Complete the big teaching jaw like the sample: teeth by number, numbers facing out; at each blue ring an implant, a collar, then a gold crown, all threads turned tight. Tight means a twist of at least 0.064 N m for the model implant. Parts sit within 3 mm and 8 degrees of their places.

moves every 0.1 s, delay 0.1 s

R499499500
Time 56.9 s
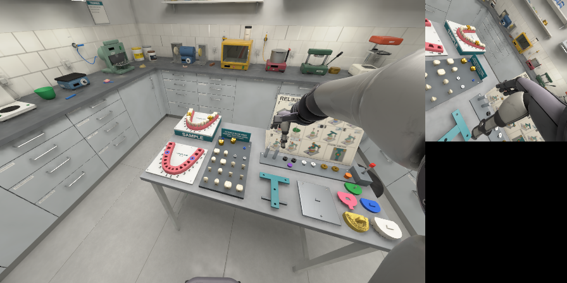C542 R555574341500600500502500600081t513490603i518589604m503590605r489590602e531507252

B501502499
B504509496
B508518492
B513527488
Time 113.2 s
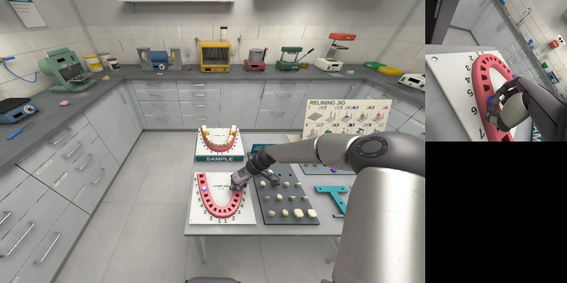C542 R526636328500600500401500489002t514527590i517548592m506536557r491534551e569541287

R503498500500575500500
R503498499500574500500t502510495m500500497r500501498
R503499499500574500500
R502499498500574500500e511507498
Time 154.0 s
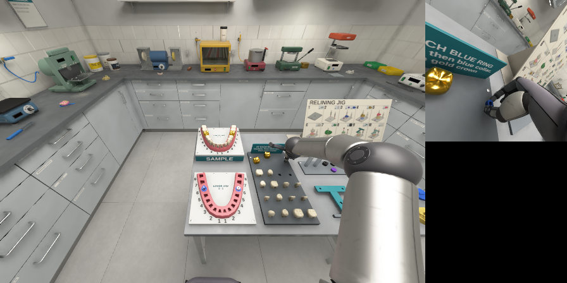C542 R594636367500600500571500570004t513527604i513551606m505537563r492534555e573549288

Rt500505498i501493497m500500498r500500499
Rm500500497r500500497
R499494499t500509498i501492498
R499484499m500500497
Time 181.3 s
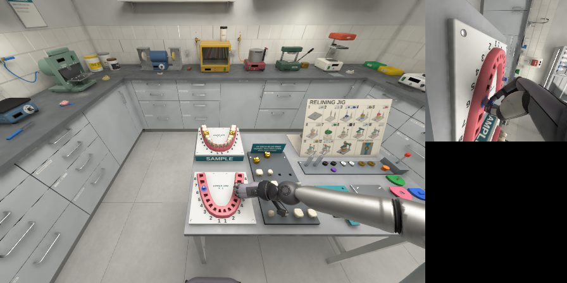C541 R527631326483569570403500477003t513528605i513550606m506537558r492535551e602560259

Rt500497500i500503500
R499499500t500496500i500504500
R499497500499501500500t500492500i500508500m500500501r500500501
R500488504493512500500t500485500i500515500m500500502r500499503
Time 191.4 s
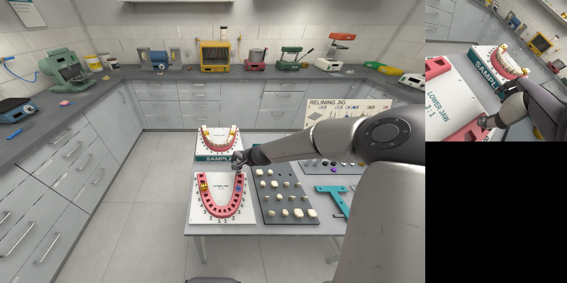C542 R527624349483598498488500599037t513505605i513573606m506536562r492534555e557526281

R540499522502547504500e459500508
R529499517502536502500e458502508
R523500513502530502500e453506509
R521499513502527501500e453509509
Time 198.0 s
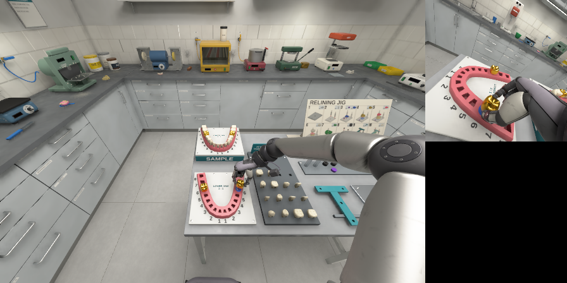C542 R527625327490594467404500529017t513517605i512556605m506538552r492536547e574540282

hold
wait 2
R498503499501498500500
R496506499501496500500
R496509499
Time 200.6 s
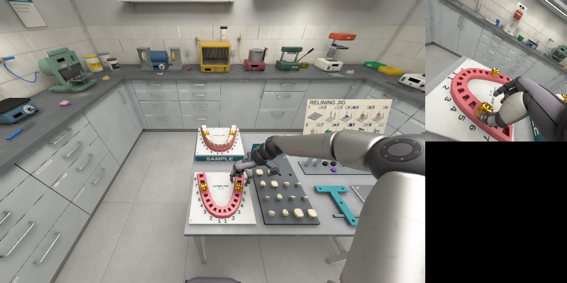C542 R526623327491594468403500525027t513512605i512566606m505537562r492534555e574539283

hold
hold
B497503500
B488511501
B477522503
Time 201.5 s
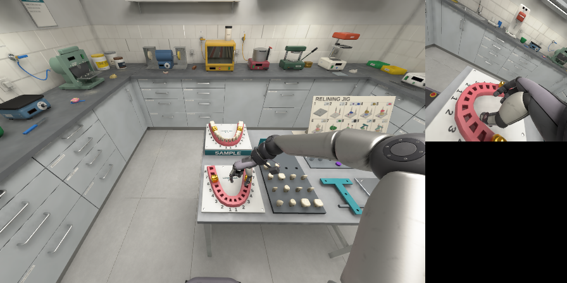C542 R526622327491594468403500525026t513513605i512566606m505537562r492534555e574539282

B486513502
hold
hold
hold
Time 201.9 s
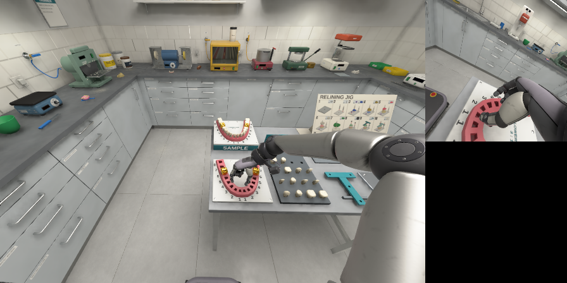C541 R527622328492594468403500525026t513513605i512566606m505537562r492534555e575539283

hold
hold
hold
hold
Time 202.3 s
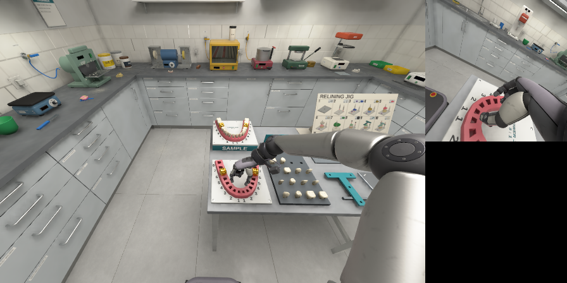C542 R526622327491594467403500525026t513513605i512566606m505537562r492534555e574539282

hold
Re506504499
R498499499e516513497
Re524521495
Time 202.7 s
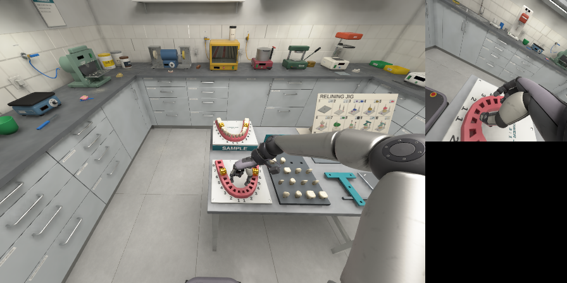C542 R526622327491594467403500525026t513513605i512566606m505537562r492534555e574539282

Re528527494
Re527530494
Re526532494
Re523534494
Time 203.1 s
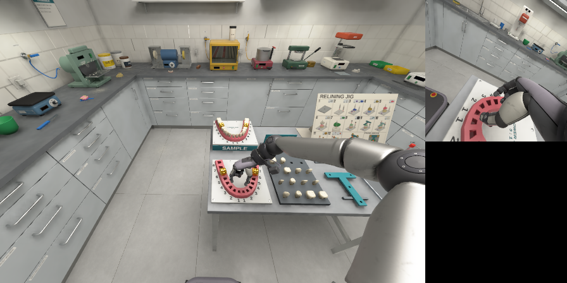C542 R526622327491594467403500525026t513513605i512566606m505537562r492534555e582547281

Re520535495
Re517534495
Re515535495
Re512535496
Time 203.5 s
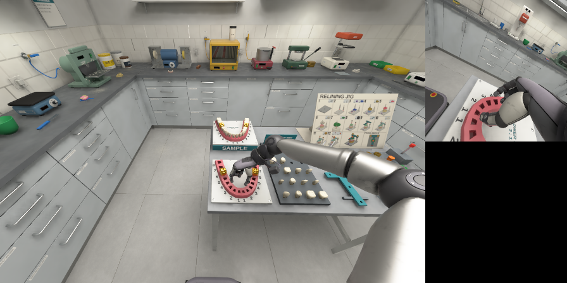C542 R526622327491594467403500525026t513513605i512566606m505537562r492534555e589558279

Re509535497
Re507527496
hold
hold
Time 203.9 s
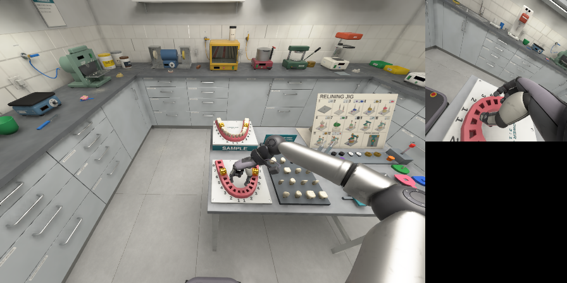C542 R526623327491594467403500525026t513513605i512566606m505537562r492534555e593569278

hold
hold
hold
R512500501502509499500i500499500
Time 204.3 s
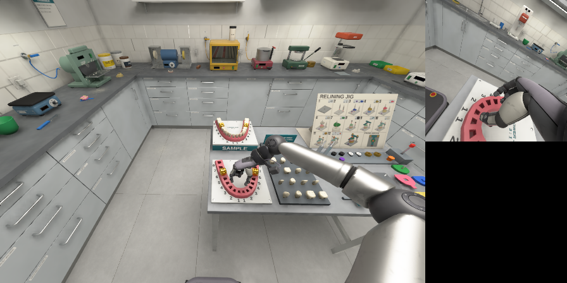C542 R526622327491594467403500525026t513513605i512566606m505537562r492534555e593571277

R526500503505519498500
R542499505507531496500
R552499506509538495500
R556499507509542494500
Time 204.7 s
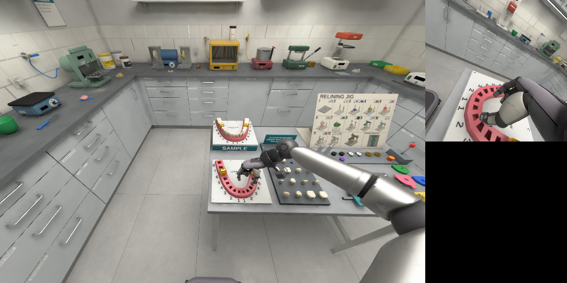C542 R535623329488596475411501547026t513513605i512566606m505537562r492534555e598570270

R557499508509543493500
R557499508508544492500
R558500509507544491500
R557501509505544490500
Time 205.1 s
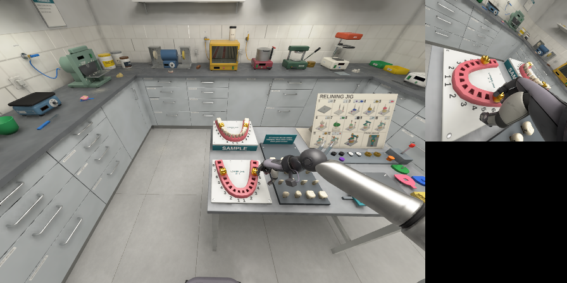C541 R554623332487599491444501583026t513513605i512566606m505537562r492534555e606570253

R553502509504543489500
R541507507503539490500
R528511505502532492500
R515510504502521494500
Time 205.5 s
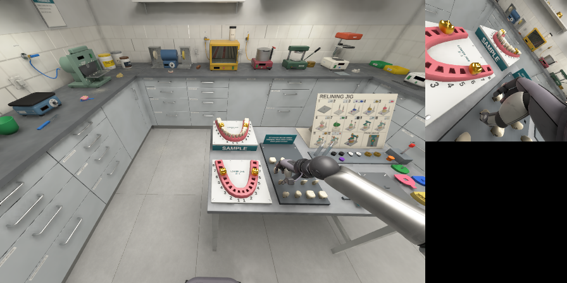C541 R571625335496600499488501599026t513513605i512566606m505537562r492534555e608572245

R506506502501511497500
hold
hold
hold
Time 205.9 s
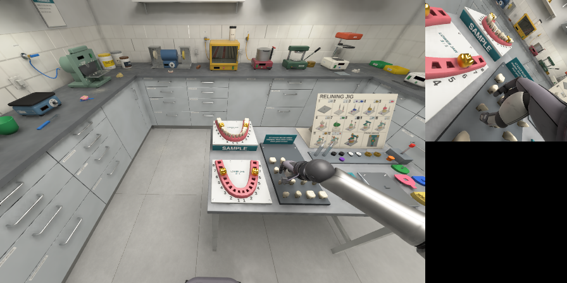C542 R574627336500600500502500600026t513513605i512566606m505537562r492534555e608572246

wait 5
R499500500
hold
hold
R500507500t500505500i500494500
R501514500
R501519500t500505500i500494500
R500519500t500505500i500493500
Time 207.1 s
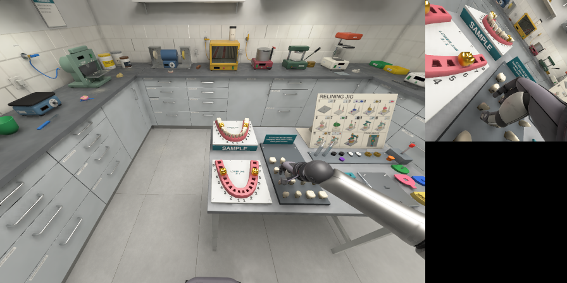C541 R574629336500600500502500600021t513516605i512562606m505537562r492534555e608573246

R499516499t500504500i500493500
R499512500t499505500i500493500
Rt500505500i501493500
Rt500505500i501493500
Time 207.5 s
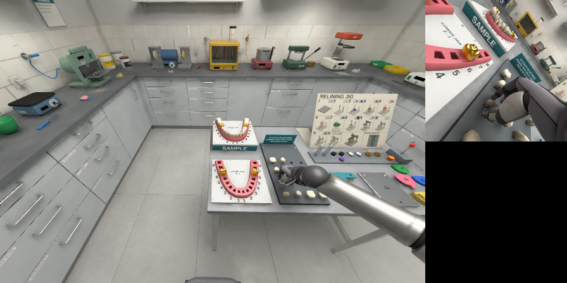C542 R575635336500600500502500600013t513520605i513555606m505537562r492534555e607573247

Rt500505500i501493500
Rt500501499i500496499
Rt500507498i501493497m500500499r500500499
Rt501512496i502488495m500500497r500500497
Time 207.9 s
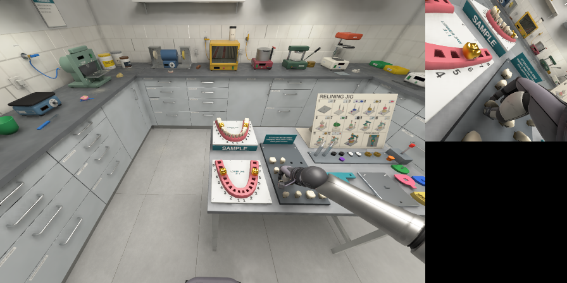C541 R575635336500600500502500600007t513524605i513550607m505537562r492534555e607573247

R499498499t501516495i502486494
R499494499m500500497
R499485499m500500497r500500498
R499474500i503486495r500500498
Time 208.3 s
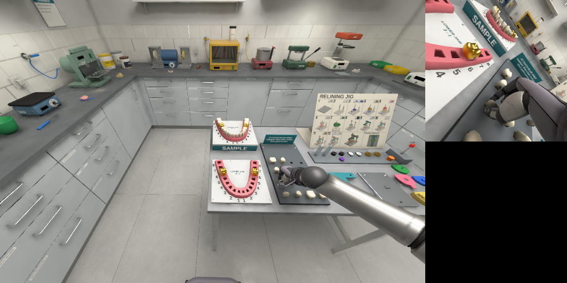C542 R575635336500600500502500600005t513525604i513549605m505537560r492534553e607573247

R497463499500499500500m500500497r500500498
R492457498
R475462493500498500500t502514496m500500497r500500498
R456472488500497500500e499496509
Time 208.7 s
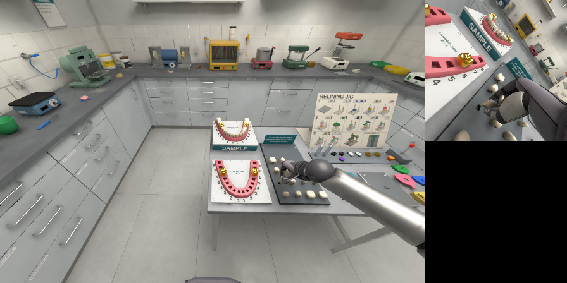C541 R574625336500600500501500600005t512525604i515549606m505537556r492534551e608572245

R440484483
R433493481499497500500t503514496m500501498r500501498
R430497481500497500500
R430501481500497500500
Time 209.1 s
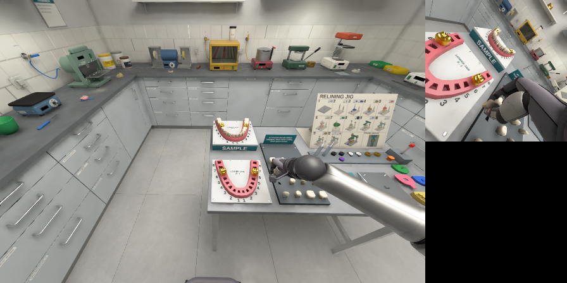C541 R558618331500600500498500600005t512525604i515549606m505537554r492534549e607570250

R436509482500497500500
R445518484500497500500t504514496r500501499
R463525489
R480528494
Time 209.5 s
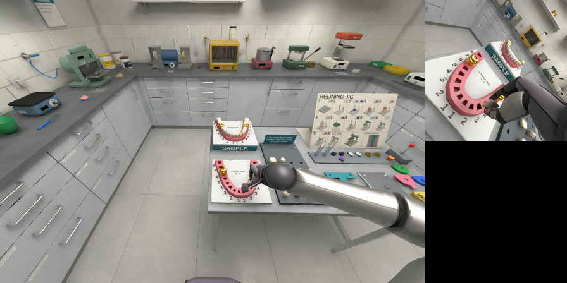C542 R537620325500600500495500600006t513525604i515549606m505538553r492535547e602566262

R492521497
hold
R499504499
hold
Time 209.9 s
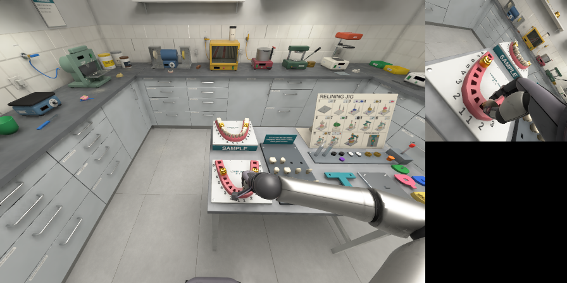C542 R532628324500600500494500600006t514525604i515549606m505538553r492536547e600567267

hold
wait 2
R500500501
R501501501
R501504501
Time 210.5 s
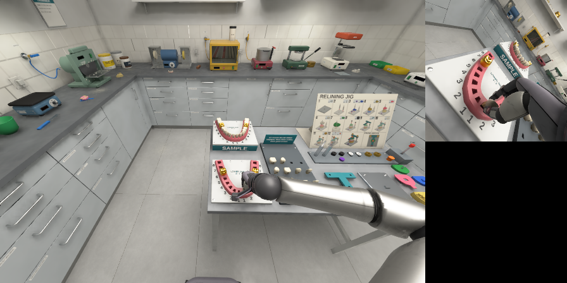C542 R532628324500600500494500600006t514525604i515549606m505538553r492536547e600567267

R501507500e501508499
R500510501e500507501
R499511501
R499508501
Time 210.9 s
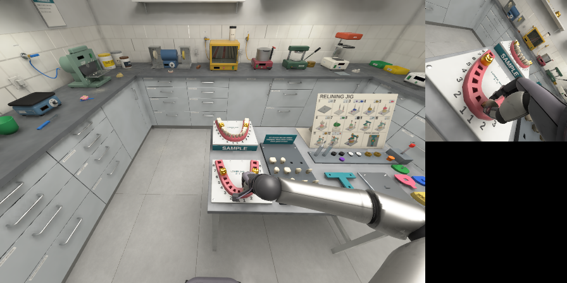C542 R532630324500600500494500600006t514525604i515549606m505538553r492536547e600569267

hold
R499502500
hold
hold
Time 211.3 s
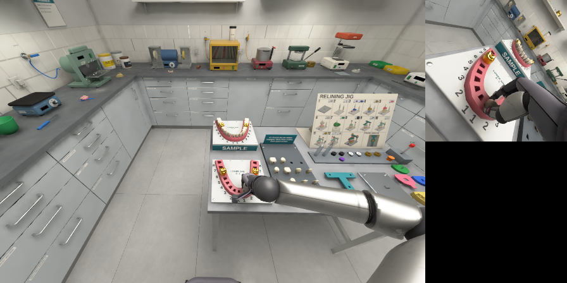C541 R532632325500600500494500600006t514525604i515549606m505538553r492536547e600570268

hold
R499499500t502507498i500492497
R499498500t500501500i500499500
Rt500498500i500502500
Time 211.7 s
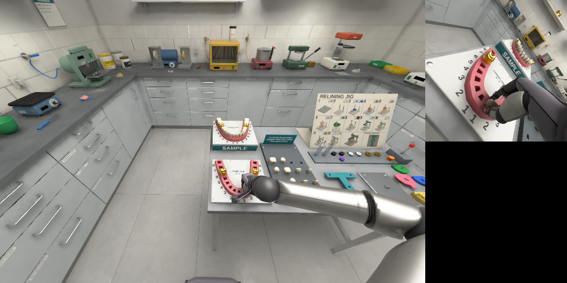C541 R532632325500600500494500600006t515524604i515549606m505538553r492536547e600570268

Rt499498500i500503500
R499499500t500497500i500504500
R499497500t500493500i500510500m500499502r500499502
R499489500t499489500i499514500m500499506r500499504
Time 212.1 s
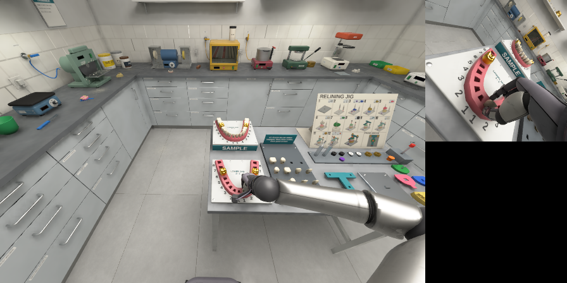C542 R532632325500600500494500600011t514521604i515553606m505538553r492536547e600569268

R501479500t499493500i498511499m500498506r500498507
R511474501t499496500m500499506
R524475503500501500500m500500504r500499504
R542483505i499501500m500501503r500500502
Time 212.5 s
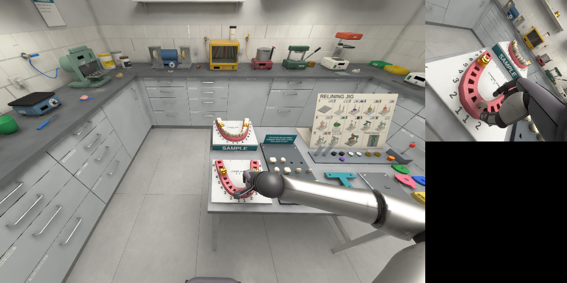C542 R534626325500600500494500600025t513513605i513565605m505536560r492534553e601568266

R556491507500502500500r500500502
R566497508
R569499509500502500500
R570499509500502500500
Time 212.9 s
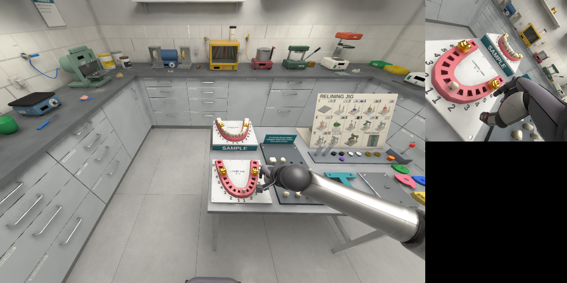C541 R553623327500600500496500600026t513513605i513566605m505537562r492533555e606570252

R570499509500502499500
R571499509500502499500
R571500509500502499500
R571500509500502500500
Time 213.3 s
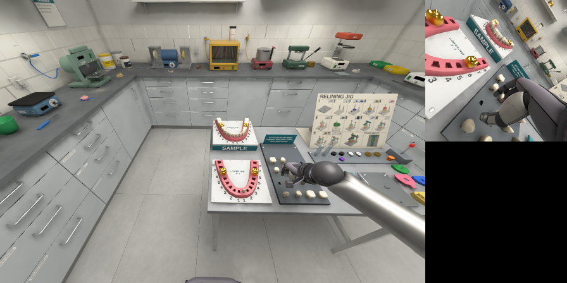C541 R576623331500600500498500600026t513513605i513566605m505537562r492533556e609574240

R571500509500502500500
R570500509
R565501508500502499500
R552507507
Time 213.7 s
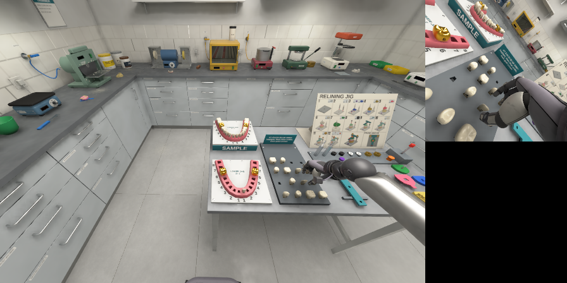C541 R600623334499600500500500600026t513513605i513566605m505537562r492533556e609576236

R536512505
R519511503501501499500
R508506501
hold
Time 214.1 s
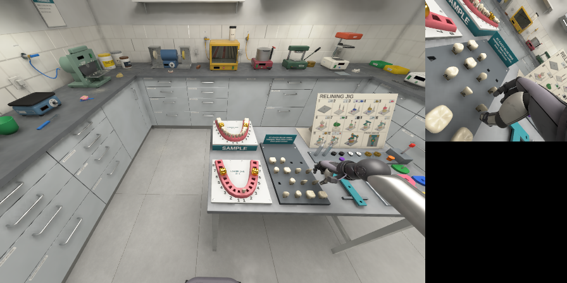C542 R611626335500600500501500600026t513513605i513566605m505537562r492533556e609575238

hold
hold
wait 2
R499507499t499505500i500495500
R499515499
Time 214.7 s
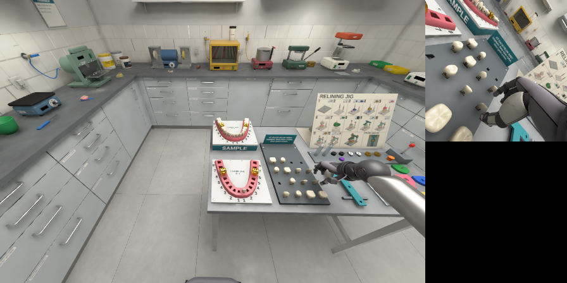C541 R612627335500600500502500600026t513513605i513566605m505537562r492533556e609575238

R499519499t500505500i500495500
R498519499t500505500i500495500
R498515500t500504500i500495500
R498512500t500504500i500495500
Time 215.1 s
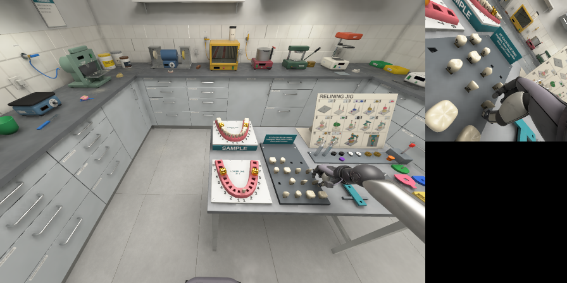C541 R612633335500600500502500600017t513519605i513559605m505537562r492533556e609576238

Rt500505500i500495500
Rt500505500i500495500
Rt500505500i500495500
Rt500505500i500495500
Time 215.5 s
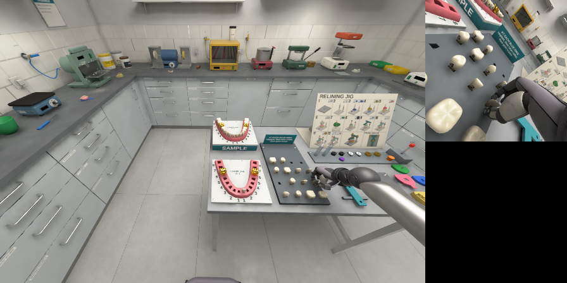C541 R612635335500600500502500600008t513524605i513554605m505537562r492533556e609576239

Rt500503500
Rt500505498i501494498r500500499
R499498500t501510496i502489496m500500498r500500498
R500494500t501515495i502486495m500500497r500500497
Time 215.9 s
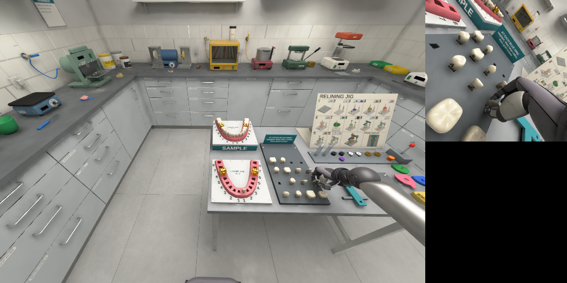C541 R612635335500600500502500600006t513526605i513551606m505537562r492533555e609576239

R499485500
R499476499t501512496i502489496m500500497r500500498
R498466499t501507498i501493498r500500498
R495460499500501500500t501506498i501494498m500500497r500500498
